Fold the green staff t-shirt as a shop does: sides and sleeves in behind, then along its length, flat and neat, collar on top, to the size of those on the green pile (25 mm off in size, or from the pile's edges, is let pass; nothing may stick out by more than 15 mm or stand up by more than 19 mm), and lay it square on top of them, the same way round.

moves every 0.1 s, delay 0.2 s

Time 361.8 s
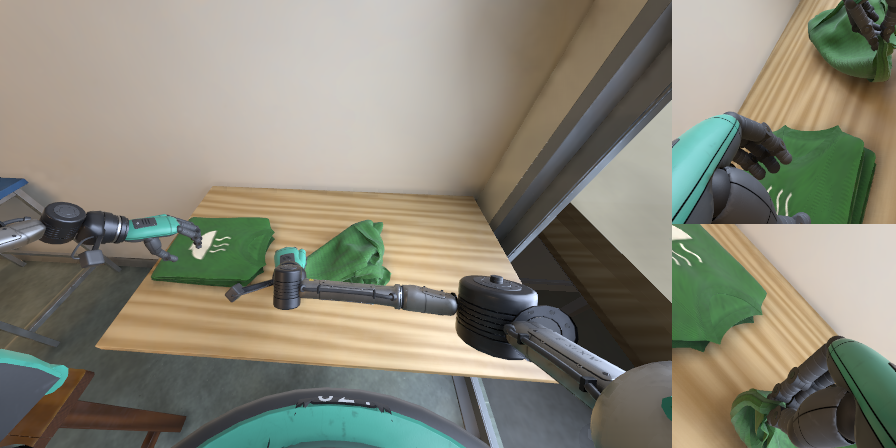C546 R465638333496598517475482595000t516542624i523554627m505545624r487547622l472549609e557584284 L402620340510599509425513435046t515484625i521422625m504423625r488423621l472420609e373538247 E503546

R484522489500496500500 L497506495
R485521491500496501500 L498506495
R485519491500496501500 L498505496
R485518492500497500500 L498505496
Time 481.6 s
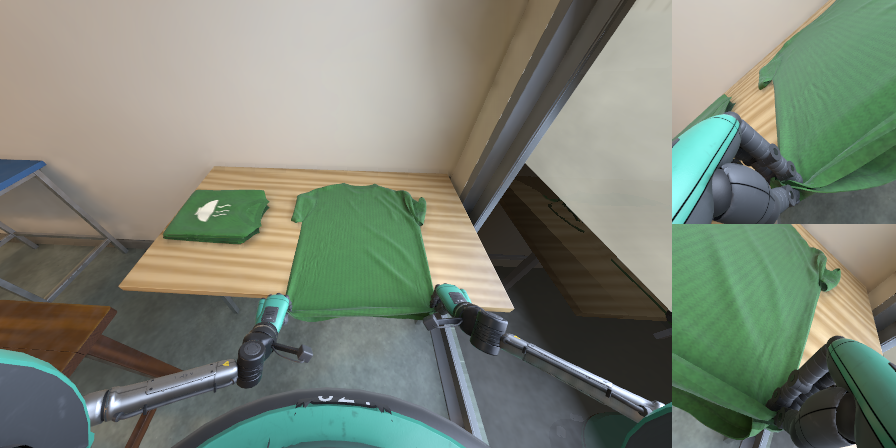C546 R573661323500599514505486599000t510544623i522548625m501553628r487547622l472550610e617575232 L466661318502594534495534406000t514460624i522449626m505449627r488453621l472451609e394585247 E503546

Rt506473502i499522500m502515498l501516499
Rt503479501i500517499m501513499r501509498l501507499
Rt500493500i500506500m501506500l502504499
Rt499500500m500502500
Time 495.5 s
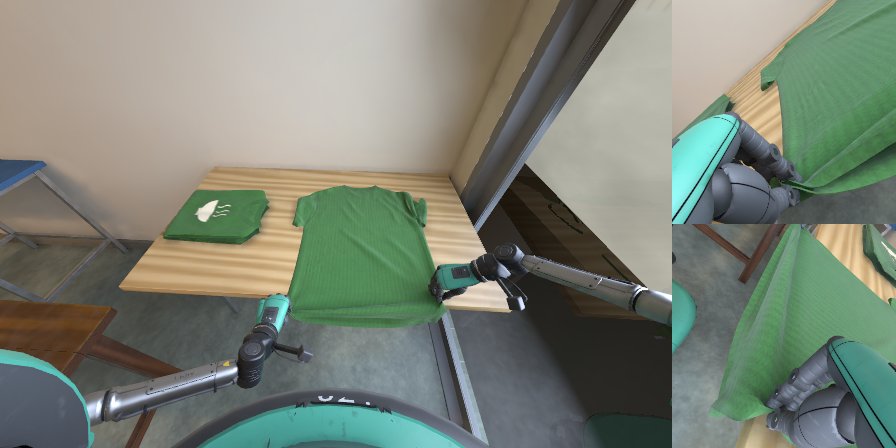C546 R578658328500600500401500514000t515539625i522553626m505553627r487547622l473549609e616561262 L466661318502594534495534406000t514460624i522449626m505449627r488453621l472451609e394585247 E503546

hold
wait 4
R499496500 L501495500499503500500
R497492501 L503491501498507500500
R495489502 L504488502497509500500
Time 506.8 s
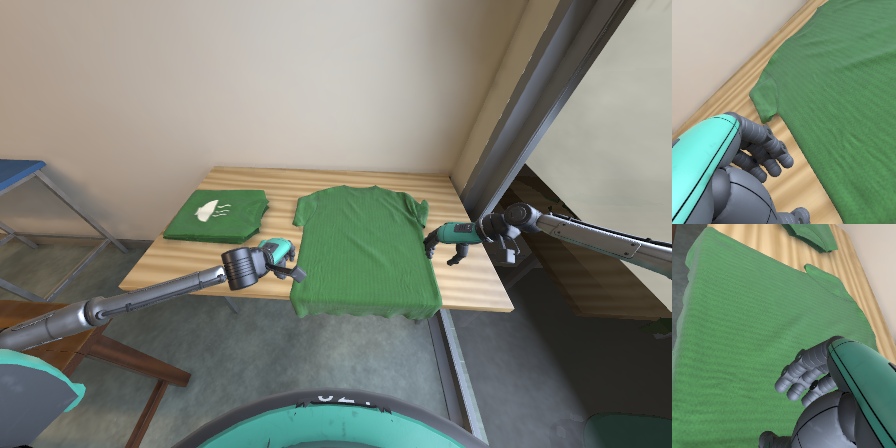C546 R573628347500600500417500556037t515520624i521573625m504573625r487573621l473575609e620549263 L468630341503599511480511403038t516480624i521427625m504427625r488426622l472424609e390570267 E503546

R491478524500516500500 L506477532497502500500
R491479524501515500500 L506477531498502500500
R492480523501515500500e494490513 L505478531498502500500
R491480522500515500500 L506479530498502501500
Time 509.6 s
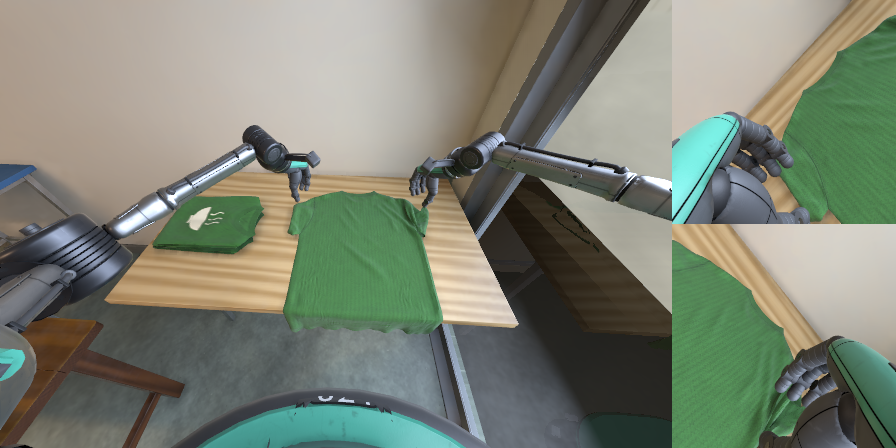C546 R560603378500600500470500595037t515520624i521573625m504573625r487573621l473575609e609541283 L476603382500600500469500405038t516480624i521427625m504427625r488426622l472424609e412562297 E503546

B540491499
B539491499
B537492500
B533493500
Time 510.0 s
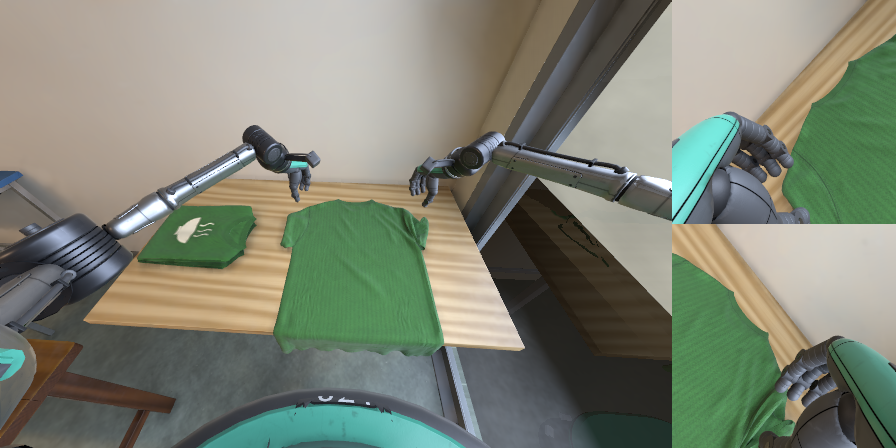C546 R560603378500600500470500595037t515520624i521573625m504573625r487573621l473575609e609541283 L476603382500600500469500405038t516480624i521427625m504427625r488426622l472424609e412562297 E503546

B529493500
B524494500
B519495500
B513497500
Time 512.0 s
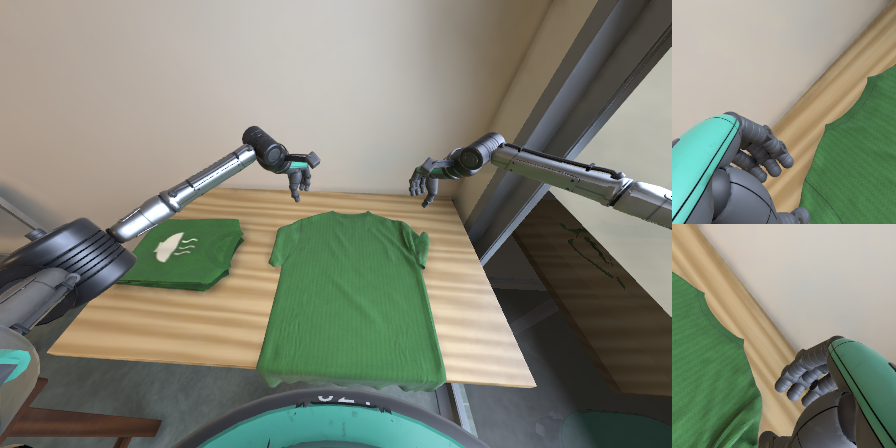C546 R560603377500600500470500595037t515520624i521573625m504573625r487573621l473575609e609547280 L476604381500600500469500405038t516480624i521427625m504427625r488426622l472424609e413567294 E503546

R500526500e500535500 L500526500e503532500
R500524500e500533500 L500524499499500500500e502530500
R500520500500500500500e501530501 L500520500e501527502
R500523499e501531501 L500523500e501529501
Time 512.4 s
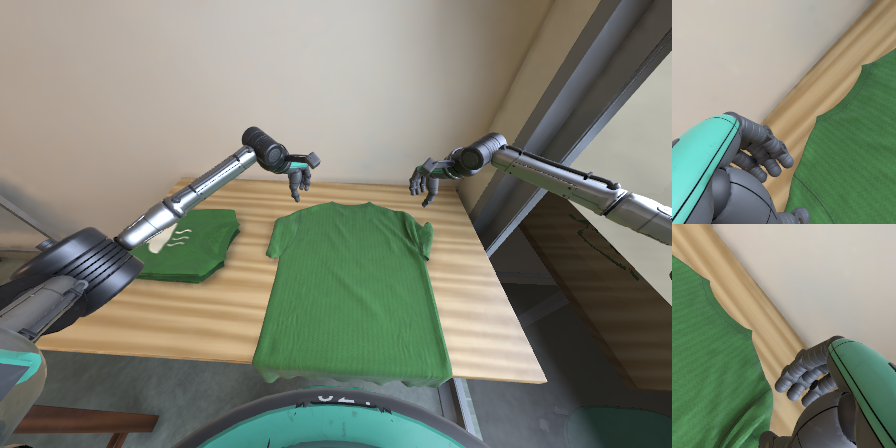C547 R560605375500600500470500595037t515520624i521573625m504573625r487573621l473575609e609552278 L476605380501600500469500405038t516480624i521427625m504427625r488426622l472424609e414570291 E503546

R500521500e501530501 L500521500e501529501
R500522500e501530501 L500522500e500528501
R500521500e501529501 L500521500e500527502
R500522500e501529501 L500522500e500528501
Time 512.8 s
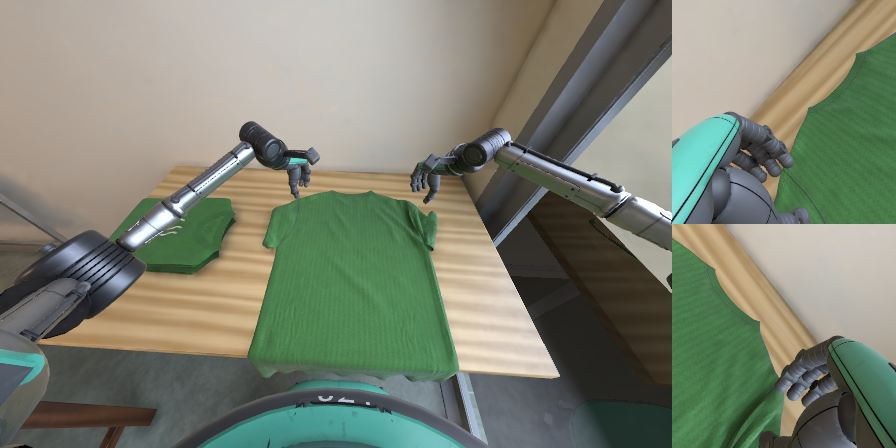C549 R560604373500600500470500595037t515520624i521573625m504573625r487573621l473575609e609554276 L475604377501600499469499405038t516480624i521427625m504427625r488426622l472424609e414572289 E503546

R500520500e501528501 L500521500e500528501
R500520500e501528501 L500520500e500527502
R500521499e501529501 L500520499e500528502
R500520500e501529502 L500520500e500528502
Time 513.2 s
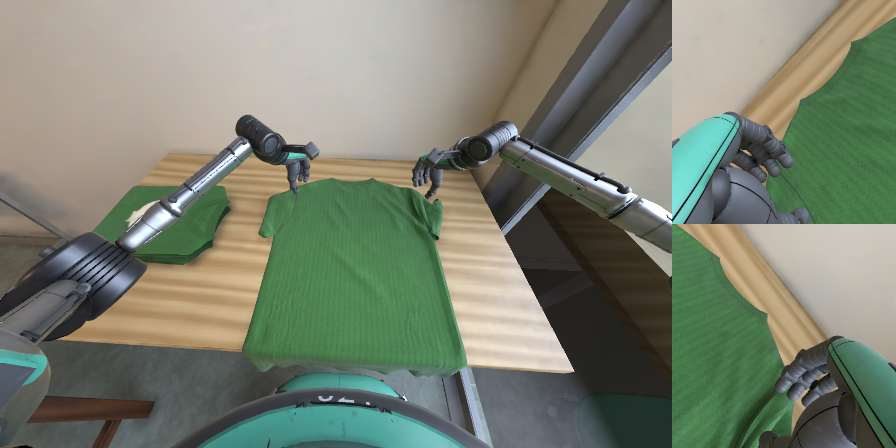C551 R560603370500600500470500595037t515520624i521573625m504573625r487573621l473575609e609556273 L475604374501600499469499405038t516480624i521427625m504427625r488426622l472424609e414573287 E503546

R500520500e501530502 L500520500e501529502
R500518500e501531502 L500518500e501529503
R500514500e501531502 L500515499e501529503
R500508500e500525501 L500509499e502523503
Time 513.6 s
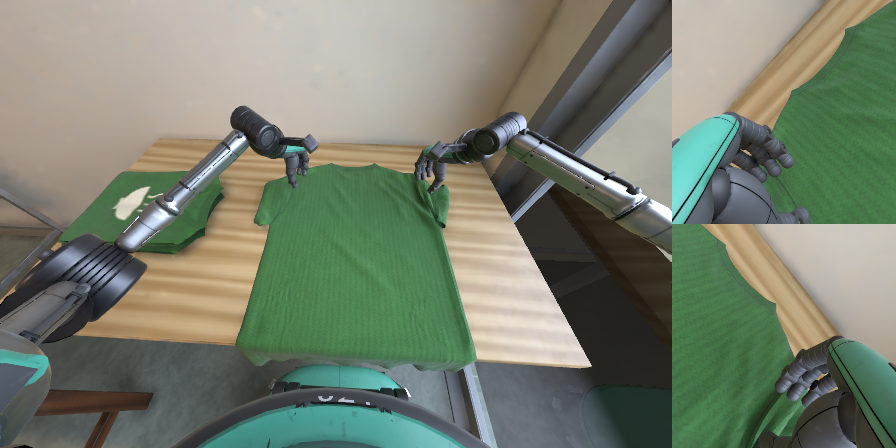C553 R560602366500600500470500595037t515520624i521573625m504573625r487573621l473575609e610559269 L475602370501600499470499405038t516480624i521427625m504427625r488426622l472424609e414575284 E503546

Re499515500 L501502500501500500500e503513501
hold
L500499499
hold
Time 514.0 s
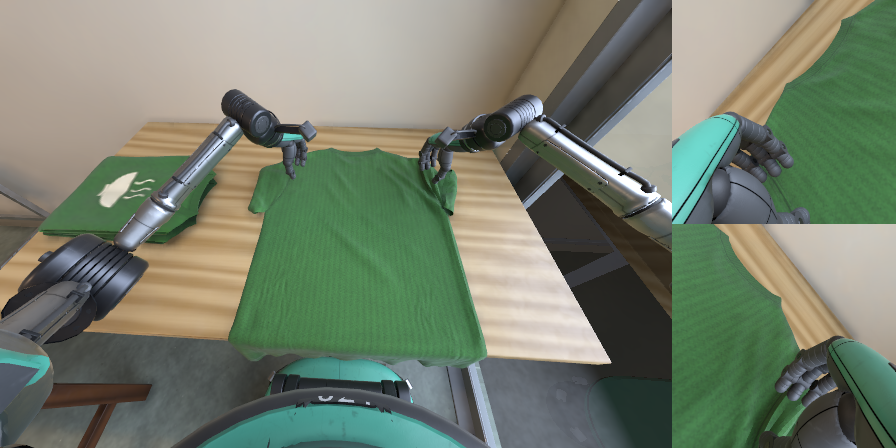C554 R560597363500600500470500595037t515520624i521573625m504573625r487573621l473575609e610559267 L475598367501600500470500405038t516480624i521427625m504427625r488426622l472424609e415575282 E503546

hold
R497502503502501501500t500502500i500498500m500498500r500497500l500498500 L501503505502500500500t499497500i500503500m500502500r500503500l500503500
R494501507505502501500t500505500i500495500m500495500r500495500l500496500 L502503509505500499500t499495500i500505500m500504500r500506500l500505500
R491502510507503502500l500496500 L503503512506499498500i500505500m500504500l500505500
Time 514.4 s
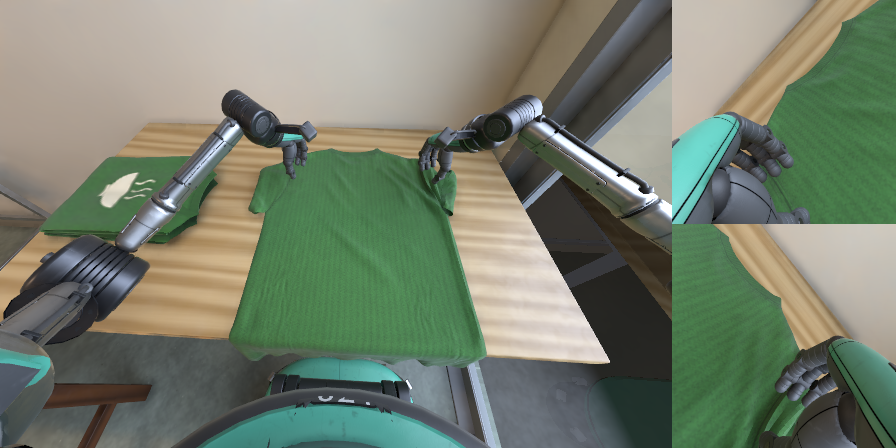C554 R560598364500600500470500595037t515520624i521573625m504573625r487573621l473575609e610559267 L475598368501600500470500405038t516480624i521427625m504427625r488426622l472424609e415575282 E503546

R490502512508503502500t500504500i500495500m500495500r500495500l500496500 L503504514507499498500t500495500i500505500m500504500r500506500l500505500
R489504514509503502500t500504500i500495500m500495500r500495500l500495500 L504505516509498498500t500496500i500505500m500504500r500506500l500505500
R489505515509504502500t500504500i500495500m500495500r500495500l500495500 L504506516509498497500t500496500i500505500m500504500r500506500l501505500
R490506516509504502500t500504500i500495500m500495500r500495500l500495500 L504507516509499497500t500496500i500505500m500504500r500506500l501505500
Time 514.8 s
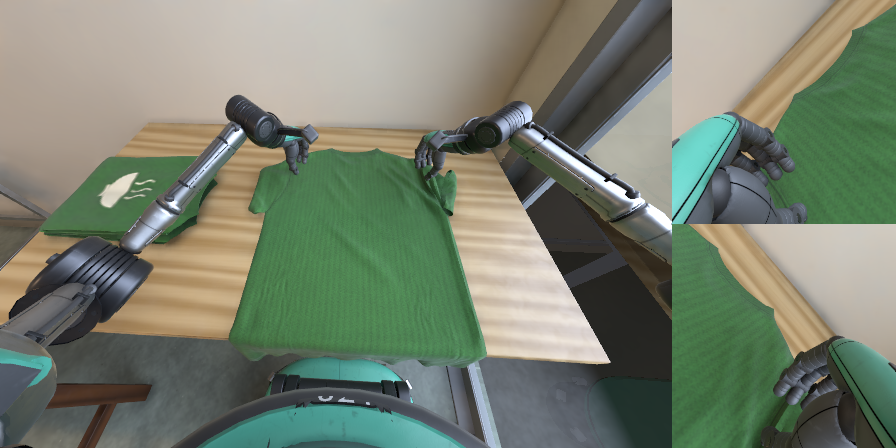C554 R556598368497599510474489596027t515525624i521567625m504567625r487567621l473570609e608562268 L476599373503600509471510405027t515474624i521433625m504432625r488433622l472431609e416576282 E503546

R490505516510505502500t500504500i500495500m500495500r500495500l500495500 L504507516510499497500t500495500i500505500m500504500r500506500l500505500
R491506517510505502500t500504500i500495500m500495500r500495500l500495500 L503508516510498498500i500505500m500504500r500506500l500505500
R491508517510505502500t500504500i500495500m500495500r500495500l500495500 L503509515510498498500t500495500i500505500m500504500r500506500l500505500
R493509519510506501500t500504500i500495500m500495500r500495500l500494500 L502510515510498498500t500495500i500505500m500504500r500506500l500505500
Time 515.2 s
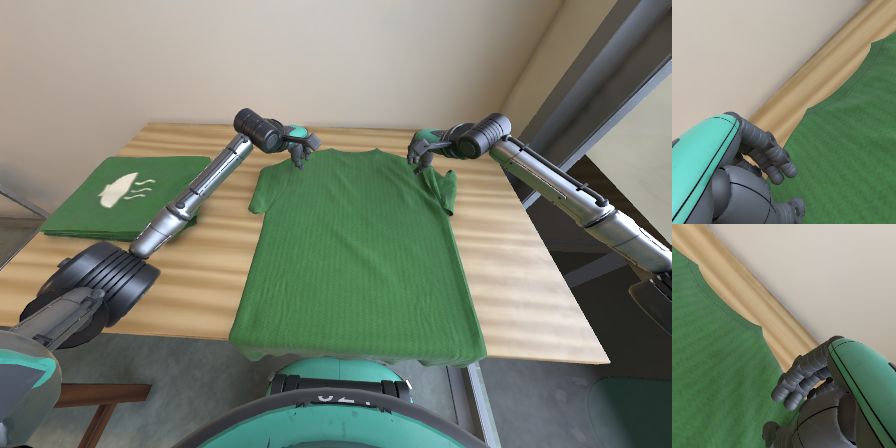C554 R552600375495597523481476595015t515530624i521561625m504561625r487561621l473564609e604566269 L478602381507597523474524406016t515469624i521439625m504437625r488441622l472437609e418579280 E503546

R494510520510507501500t500504500i500495500m500495500r500495500l500494500 L502510514509498497500t500495500i500505500m500504500r500505499l500505500
R495511521509507501500t500505500i500495500m500495500r500495500l500494500 L501511514509498498500t500495500i500506500m500504500l500505500
R496513519508506501500t499505500i500494500m500495500r500495500l500495500 L501511512508498498500t500495500i500505500m500505500l500505500
R497512514506504501500t499505500 L501511508506498499500t500495500m500505500r500501500l500503500
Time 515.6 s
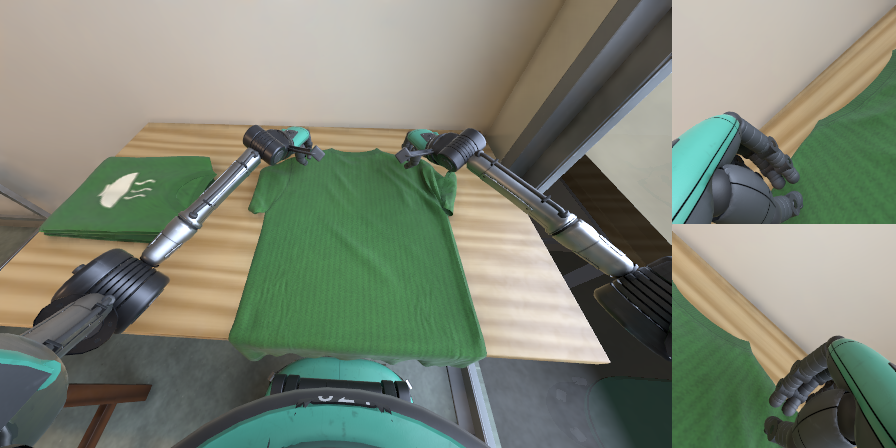C554 R549604384496593536489463592005t516535624i521555626m504555625r487555622l473557610e597572271 L479605387509593535477536410005t515464625i521445626m504442625r488448622l472443609e421582279 E503546

R498511508504503500500t500505500 L501510505504499499500t500495500m499505500
R499509503t500501500 L501509502t500495499i500504499m500501500
R500508501t501512495i500493497m500497498 L500507501t502482493i499511496m500504498
R500506500t503521491i499488495m500494497 L499506500t502482493
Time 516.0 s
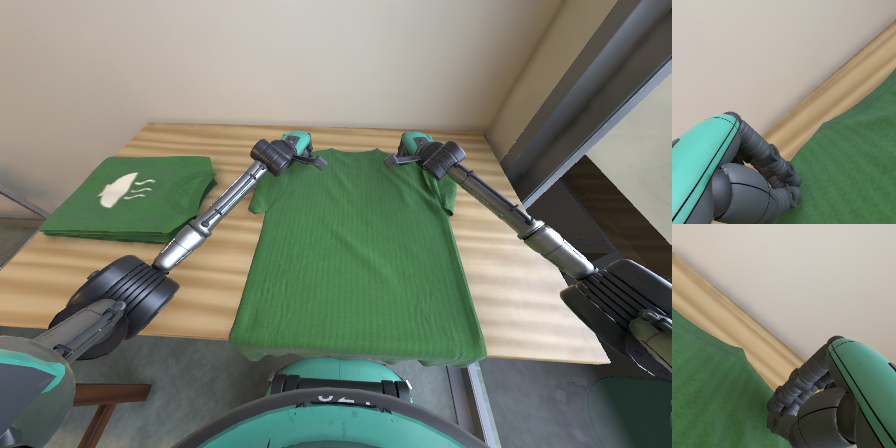C554 R548609389497590543495457590000t515540625i521551626m504551625r487551622l473553610e592576272 L480610391510590542480543412000t515459625i521448626m504448625r488449621l472447609e423584278 E503546

R500506500t504530485i498483492m500492496 L499506500t502489496i499507497m500502499
R501505500i498481491m501492496r500496500l500496500 L500506500t502487495i498511496m500502499r500504500l500504500
R500504500t507536477i497475487m501489494 L500505500t504472486i497519491m501506497
R500503500t507534478 Lt507461476i497526487m501510495
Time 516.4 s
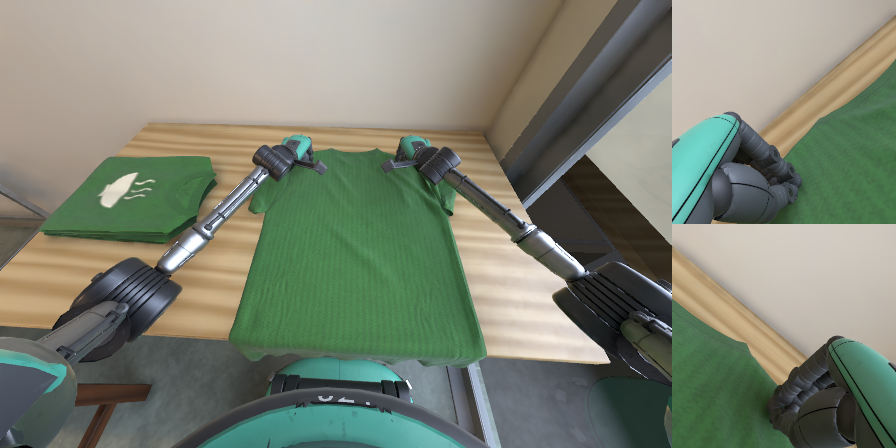C554 R548611390498590543495456590000t514546623i522550626m503548624r487551622l473553610e591576272 L480612391510590543480544412000t514456624i521449626m504449625r488449621l472447609e424584278 E503546

hold
hold
Lm500511494
hold
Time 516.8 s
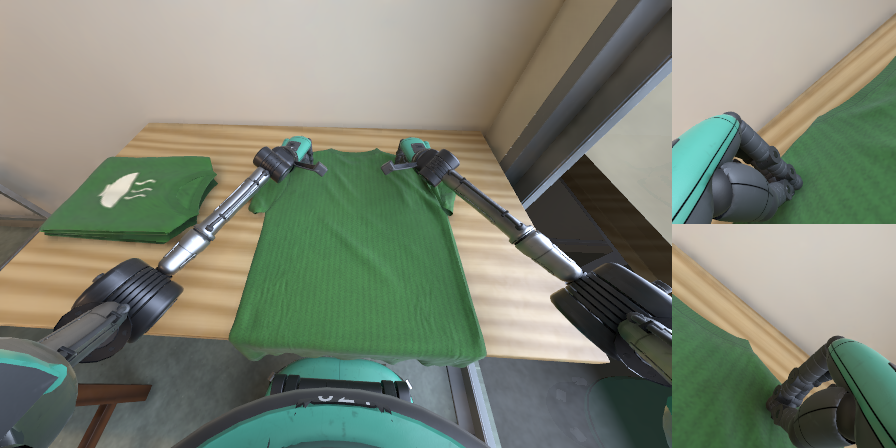C554 R548612390498590544495456590000t516547622i522552626m507549624r487547622l473549610e591577272 L480613391510590543480544412000t513452622i522452625m505448625r488453621l472451609e424584278 E503546

Rt505533479
hold
hold
Lm502511494
hold
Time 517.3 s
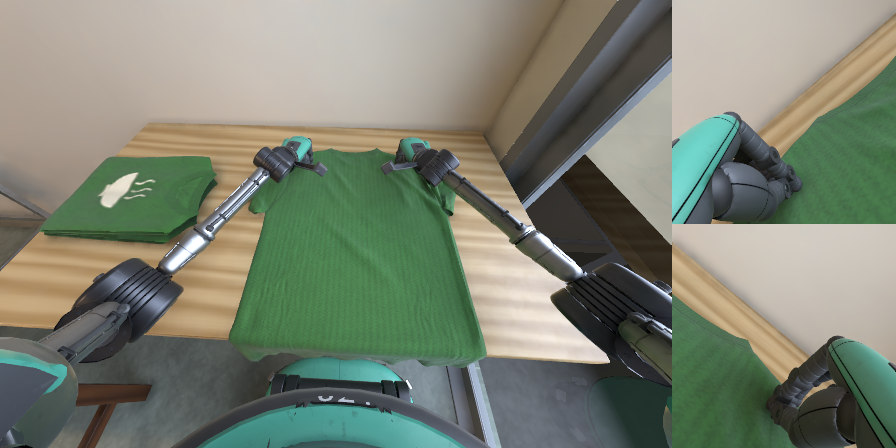C554 R548612390498590544495456590000t516547622i522552626m508549624r487547622l473549610e591577272 L480613391510590543480544412000t512450622i521453625m503448625r488453621l472451609e424584278 E503546

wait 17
R500502500 L500503500
R500503500 L500504500
R500504500 L500505500
R500505500500500500500 L500506500
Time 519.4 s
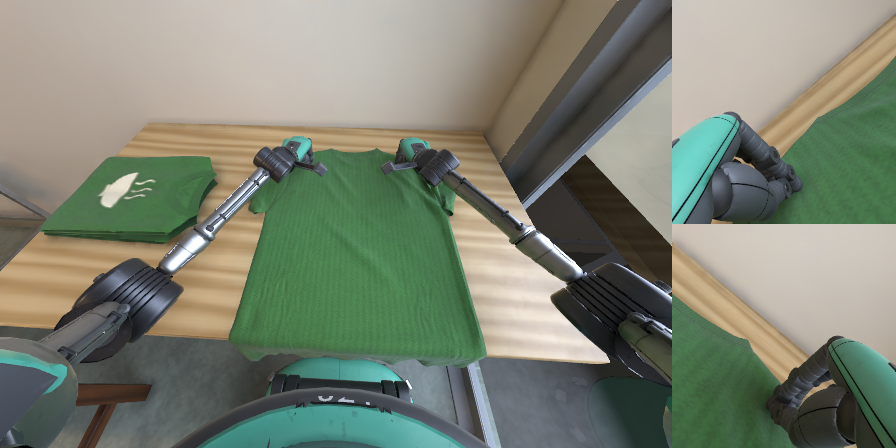C554 R548612390498590544495456590000t516547622i522552626m508549625r487547622l473549610e591577272 L480613392510590543480544413000t513450622i521453625m505447625r488453621l472451609e424584278 E503546

hold
hold
hold
hold
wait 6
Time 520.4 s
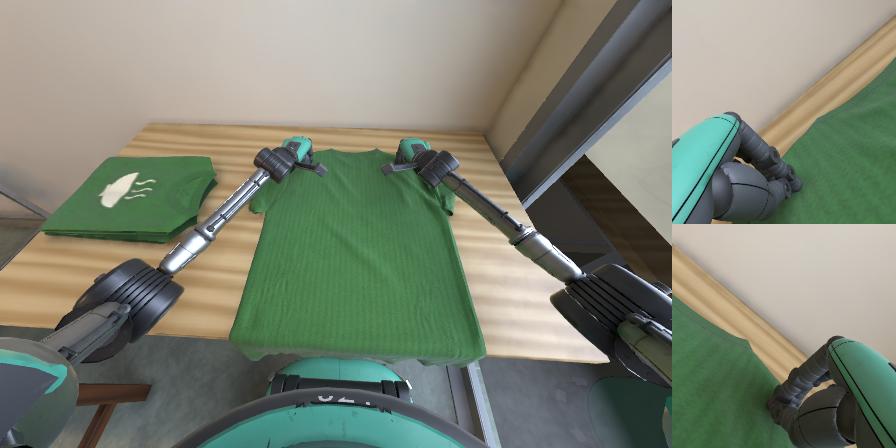C554 R548612390498590544495456589000t516547622i522552626m508549625r487547622l473549610e591577272 L480613392510590543480544413000t513450622i521453625m505447625r488453621l472451609e424585278 E503546

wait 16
R500505504 L500506503
R500505507 L500506507
R501504509 L500506509
R501504510 L500506510
R501504510 L499506510
R501504510 L499506510
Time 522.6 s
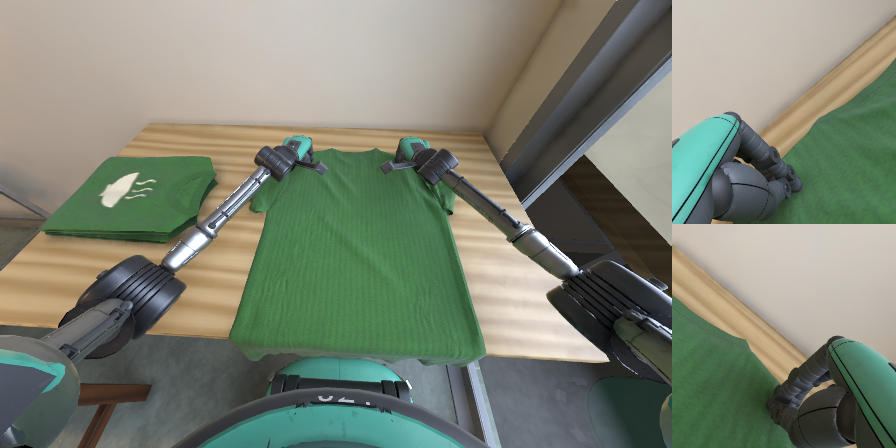C554 R548612392498590544495456590000t516547622i522552626m507549624r487547622l473549610e589576274 L480613394510590543480544413000t513450622i521453624m505447625r488453621l472451609e426583280 E503546

R501504510 L499506510
R501504510 L500506510
R501504510 L500506510
R501504510 L500506510
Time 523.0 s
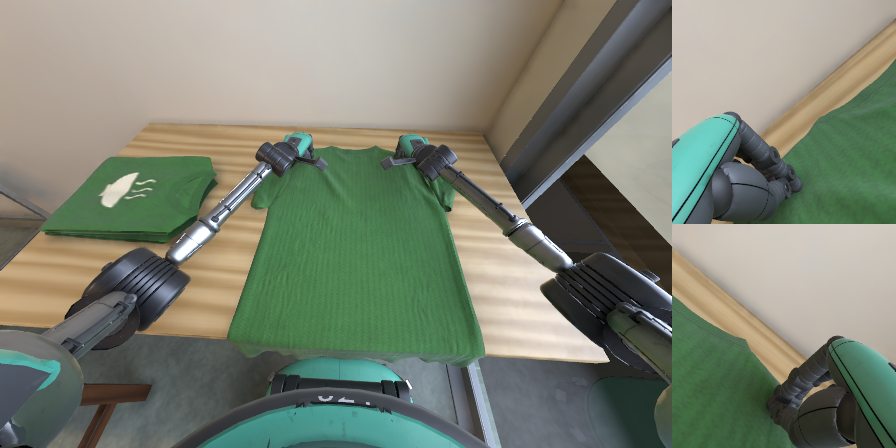C554 R548612396498590544495456590000t516547622i522552626m507548624r487547622l473549610e587575276 L480613398510590543480544413000t513450622i521453624m505447625r488453621l472451609e428582282 E503546

R501504510 L499506510
R501504509 L500505509
R500504507 L500505506
hold
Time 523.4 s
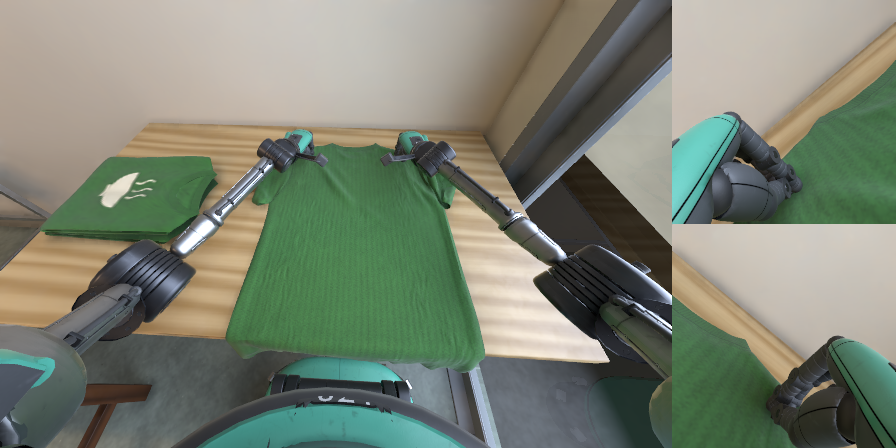C554 R549612399498590544495456590000t516547622i522552626m507548624r487547622l473549610e585574279 L480613401510590543480544413000t513450622i521453624m505447625r488453621l472451609e430580285 E503546

hold
hold
hold
hold
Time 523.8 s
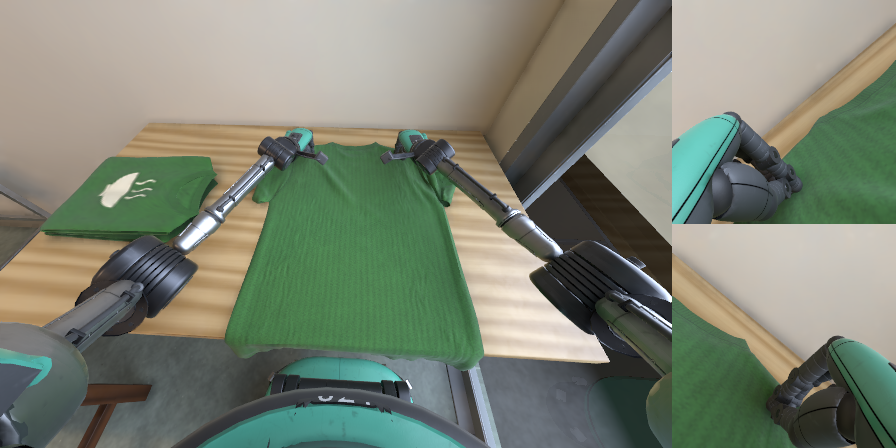C554 R549612400498590544495456590000t516547622i522552626m507548624r487547622l473549610e585574279 L480613402510590543480544413000t513450622i521453624m505447625r488453621l472451609e430580285 E503546

hold
hold
hold
hold
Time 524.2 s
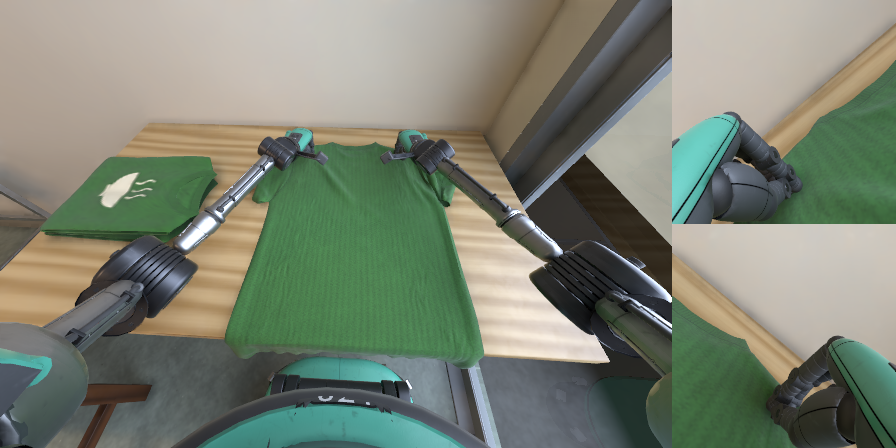C554 R549612400498590544495456590000t516547622i522552626m507548624r487547622l473549610e585574279 L480613402510590543480544413000t513450622i521453624m505447625r488453621l472451609e430580285 E503546

hold
hold
hold
hold
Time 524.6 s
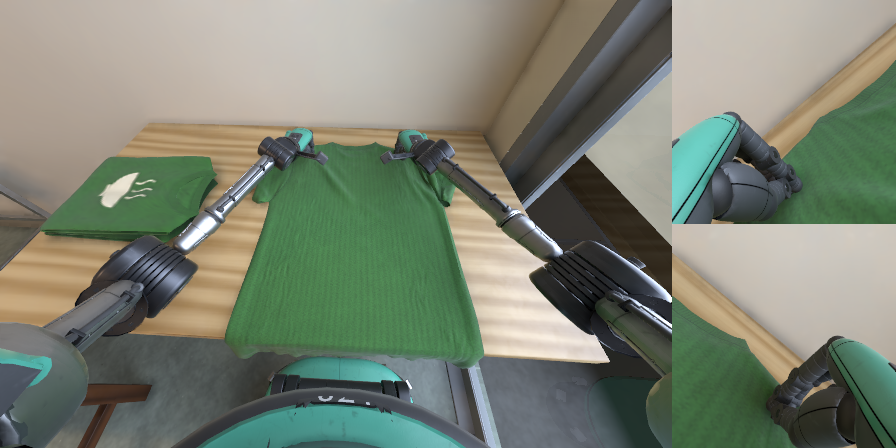C554 R549612400498590544495456590000t516547622i522552626m507548624r487547622l473549610e585574279 L480613402510590543480544413000t513450622i521453624m505447625r488453621l472451609e430580285 E503546

hold
hold
hold
hold
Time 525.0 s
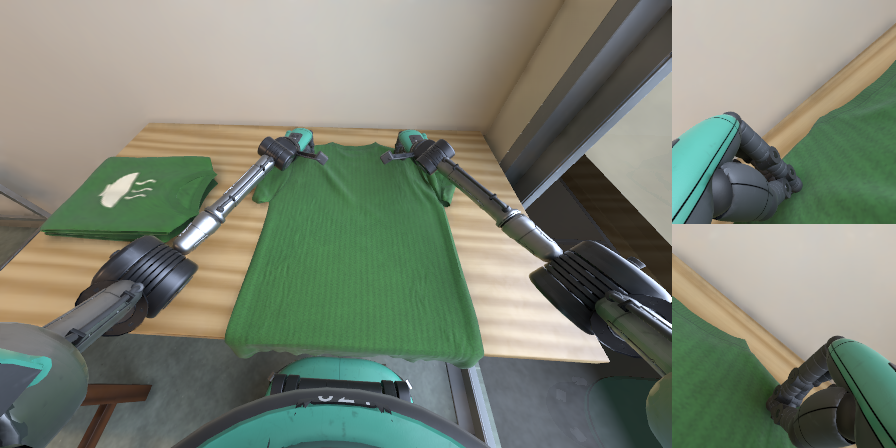C554 R549612400498590544495456590000t516547622i522552626m507548624r487547622l473549610e585574279 L480613402510590543480544413000t513450622i521453624m505447625r488453621l472451609e430580285 E503546

hold
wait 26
R501504503 L500505504
R501504506 L500506507
R501504509 L500506509
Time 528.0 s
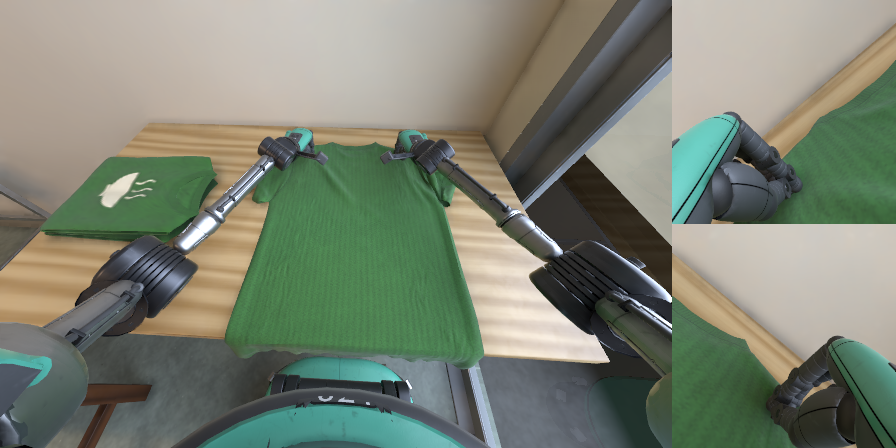C554 R549612400498590544495456590000t516547622i522552626m507548624r487547622l473549610e584574279 L480613402510590543480544413000t513450622i521453624m505447625r488453621l472451609e430579285 E503546

R500504510 L499505510
R501504511 L499505511
R501504512 L500505512
R501504513 L500506513
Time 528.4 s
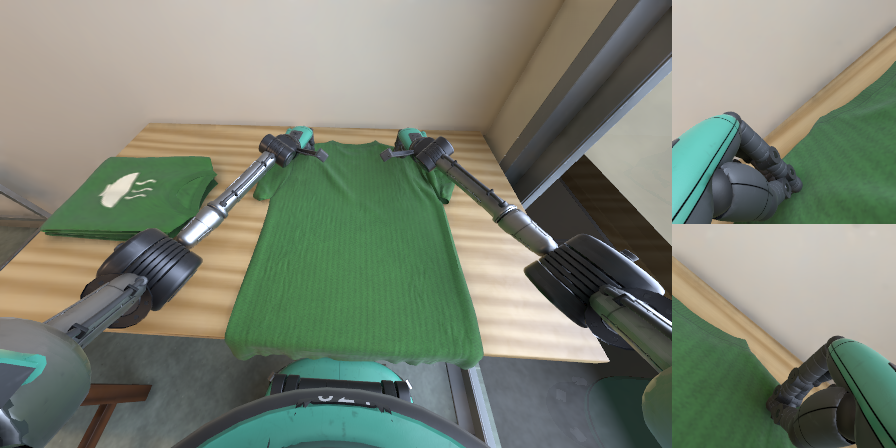C554 R549612403498590544495456590000t516547622i522552626m507548624r487547622l473549610e582572282 L480613406510590543480544413000t513450622i521453624m505447625r488453621l472451609e433577288 E503546

R501504513 L500506514
R501504513 L500506514
R501504513 L500506514
R501504513 L500506513
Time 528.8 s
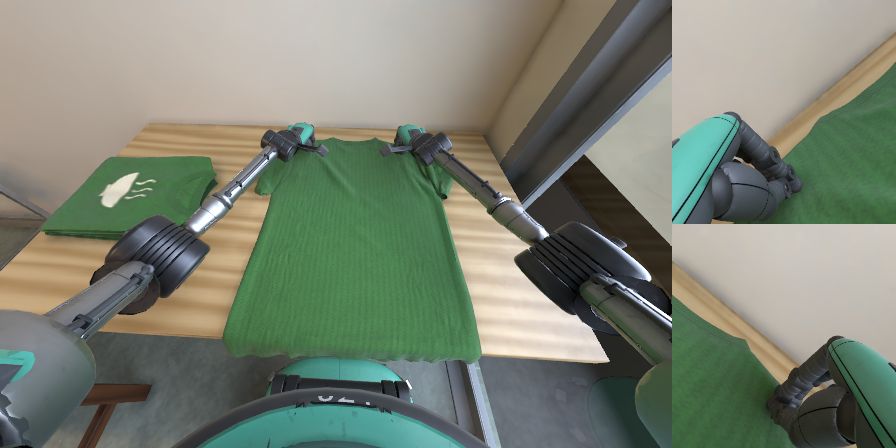C554 R549612408498590544495456590000t516547622i522552626m507548624r487547622l473549610e578570285 L480613411510590543480544413000t513450622i521453624m505447625r488453621l472451609e437573292 E503546

R501504513 L500506512
R501504511 L500506511
R501504510 L499506511499499500500
R501504509 L499506510
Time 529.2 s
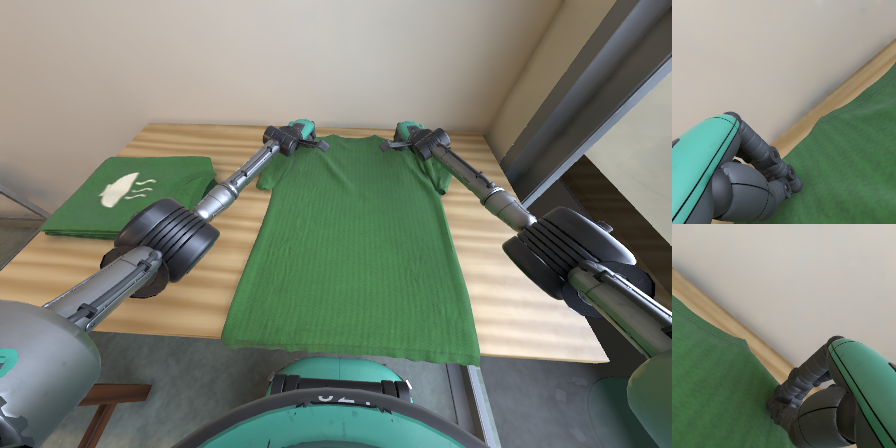C554 R549612412498590544495456590000t516547622i522552626m507548624r487547622l473549610e573566289 L481613416510590543479544413000t513450622i521453624m505447625r488453621l472451609e442568296 E503546

R501504508 L499506508
hold
hold
hold
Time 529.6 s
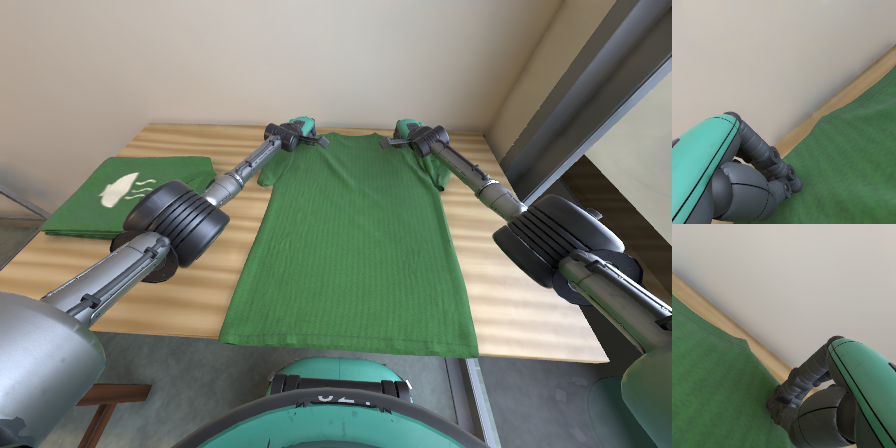C554 R550612415498590544495456590000t516547622i522552626m507548624r487547622l473549610e570564291 L481613418510590543480544412000t513450622i521453624m505447625r488453621l472451609e446563298 E503546

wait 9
R500501502i497476488 L499503500t508467479
R500499501499500500500t503522487i498483492m497495497r500506501l498505501 L499500500t506478487i498513493m500505496r499494501l499495501
R500495500t501497499i500503499m497511501r499514501l497514501 L499497500499500501500t503505499i500491501m499491500r499485502l498487501
R501492498499500500500t500476503i500518500m498522501r498525500l499525500 L499493498498500501500t503526503i501477501m499483500r499475501l500475500
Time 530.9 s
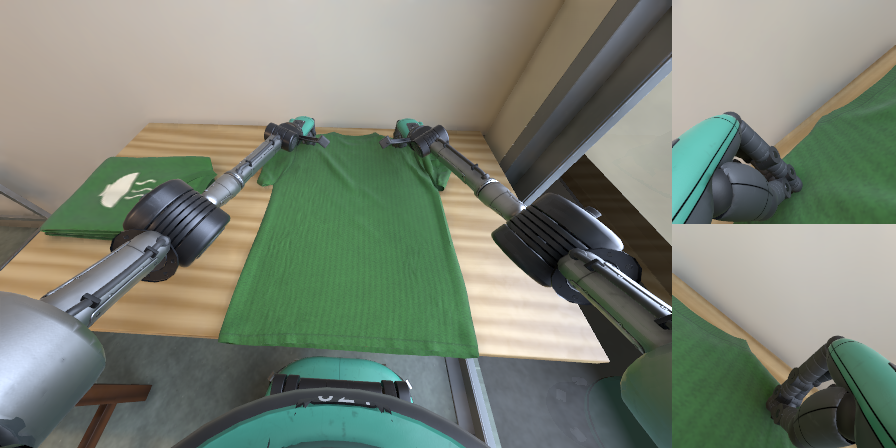C554 R549612415498590544495456590000t515547622i521552626m507549624r487548622l472550610e570564291 L480612418510590543480544412000t513450622i521453625m505447625r488452622l472450609e446564297 E503546

R501489497498500500500t501472503i501521499m499523501r500520500 L499489496t503529504i500477501r500481500l501480500
R500488495498500500500t500477503m500516501r502510499e511495499 L499488495498500500500t502525503i500481500m500487500r501490498l501488499
R500487494498500500500t500490500m500507500r502506499l502506499e513495498 L499488494497500500500m500493500r501494499l501494499
R502488492497499500500e515497497 L498488493497501501500i499497500
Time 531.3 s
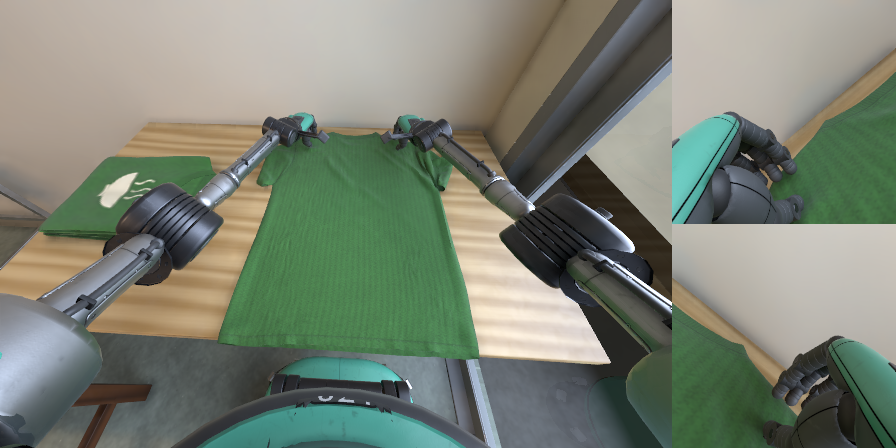C554 R550608413498591542495458591034t515523625i521572625m504572625r487571622l471574610e573563290 L480609417509591541480542411031t515476625i522429626m504430625r487429622l472427610e442565296 E503546

R504487489496498500500 L495487489496502501500
R506487485495497500500 L491487485495503501500e475504495
R508487480495495500500 L489486481495504501500e471503493
R511487475494493499500 L486488477494505501500
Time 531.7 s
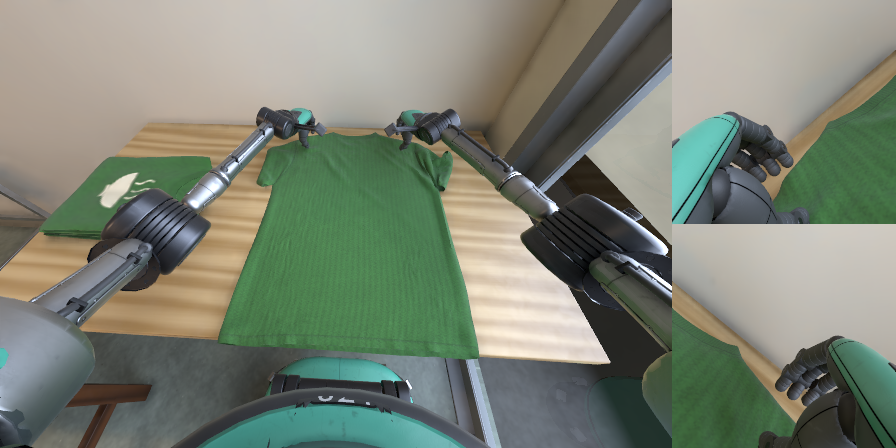C554 R551603409497593537493463593039t515520624i521574625m504574625r488574621l473577609e581562288 L478604412509593535477536410039t515480624i521426626m504426625r488425622l472423609e435566295 E503546

R514488471493492499500 L483487474494506501500
R516488469493491499500 L481486471493508502500
R517489467493490499500 L479487469493509502500
R518488465492489499500 L477488467493509502500
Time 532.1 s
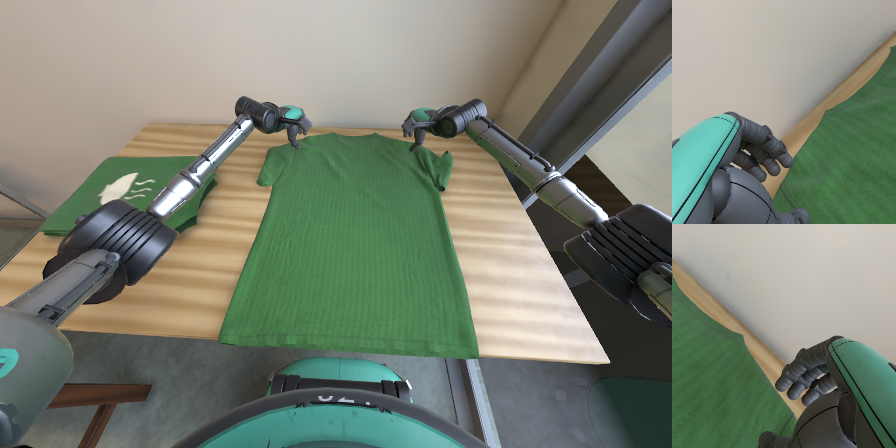C554 R556598397495596528482471594039t515520624i521574625m504574625r488575621l473577609e594561281 L471599402509596527469528409039t515480624i521426626m504426625r488425622l472423609e422568291 E503546

R519489464492489499500 L476489466492509503500
R519490464492489498500 L477489466492509503500
R518492465493489498500 L478490468493509503500
R517492468493490498500 L479491470494508503500
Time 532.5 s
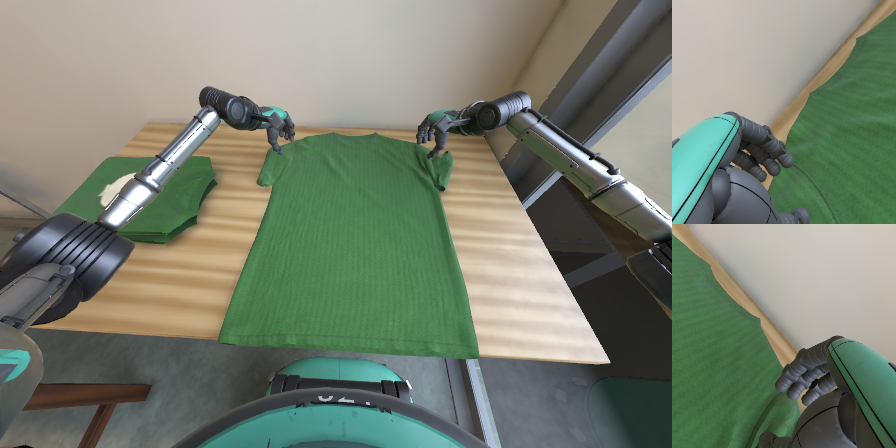C554 R564594383494598518468481593039t515520624i521574625m504574625r488575621l473577609e605557273 L462595387507598516457518412039t515480624i521426626m504426625r488425622l472423609e409567285 E503546

R515493471494491498500 L480492473494507503500
R512495476495492498500 L484494477495506502500
R508497485496495499500 L490496486496504501500
hold
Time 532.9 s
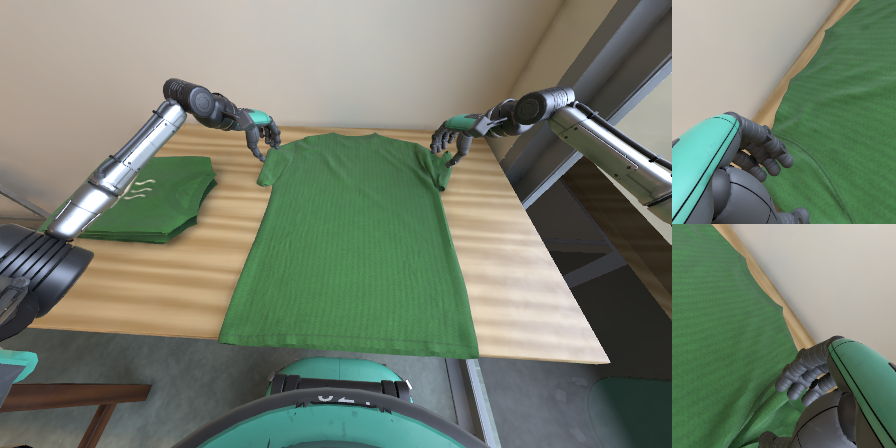C554 R570592370496599510455490589039t515520624i521574625m504574625r488575621l473577609e613554266 L454592376504600509447510416039t515480624i521426626m504426625r488425622l472423609e400565279 E503546

hold
hold
hold
hold
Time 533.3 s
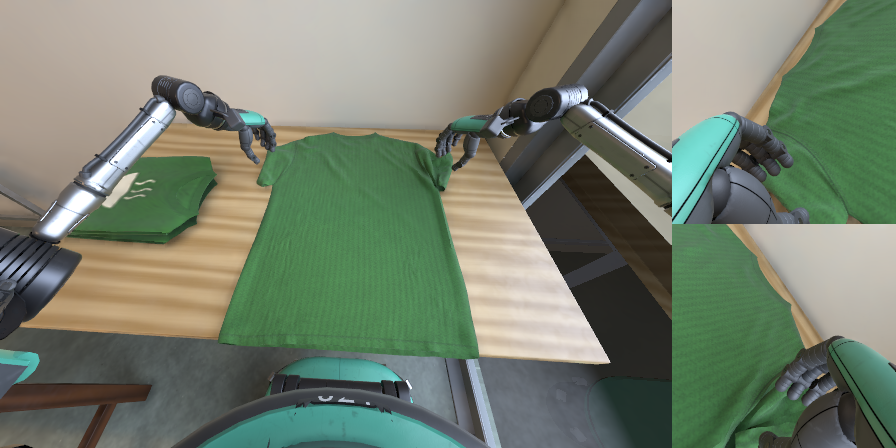C554 R571591369496600508454491588039t515520624i521574625m504574625r488575621l473577609e613554265 L453591374504600507446508416039t515480624i521426626m504426625r488425622l472423609e400564278 E503546

B497501500
B486503500
B471505500
B457508499
B447511499
